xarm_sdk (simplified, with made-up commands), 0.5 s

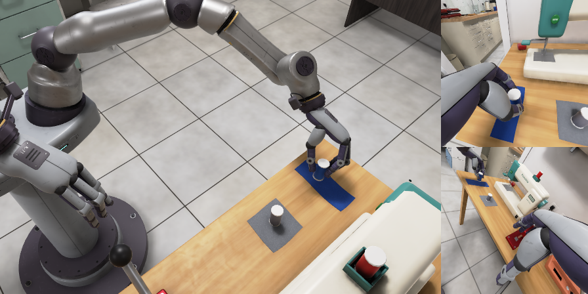R 464 0 246, 0 0 -100, 91 42 0, 106, tips 16 -12 136, 28 115 137, 6 116 138, -18 116 134. L 702 485 74, 20 -45 -87, -91 -41 0, 21, tips 17 -31 136, 24 -68 138, 6 -70 138, -13 -64 133. Camera 896 -64 815, -44 45 -78, 72 70 0
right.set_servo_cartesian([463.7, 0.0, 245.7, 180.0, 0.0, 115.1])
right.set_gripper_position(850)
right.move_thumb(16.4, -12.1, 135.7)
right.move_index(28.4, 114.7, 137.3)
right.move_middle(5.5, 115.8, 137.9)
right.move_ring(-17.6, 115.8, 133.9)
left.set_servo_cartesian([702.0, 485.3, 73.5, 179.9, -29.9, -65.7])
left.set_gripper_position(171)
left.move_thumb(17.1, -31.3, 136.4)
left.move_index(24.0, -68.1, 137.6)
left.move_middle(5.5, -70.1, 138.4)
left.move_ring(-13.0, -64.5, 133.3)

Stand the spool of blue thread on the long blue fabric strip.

right.set_servo_cartesian([463.7, 0.0, 245.6, 180.0, 0.0, 115.1])
left.set_servo_cartesian([709.4, 507.0, 37.2, 179.8, -30.0, -60.0])
left.set_gripper_position(47)
left.move_thumb(16.1, -40.3, 134.4)
left.move_index(24.0, -63.5, 136.3)
left.move_middle(5.5, -64.7, 136.8)
left.move_ring(-13.2, -64.4, 133.3)
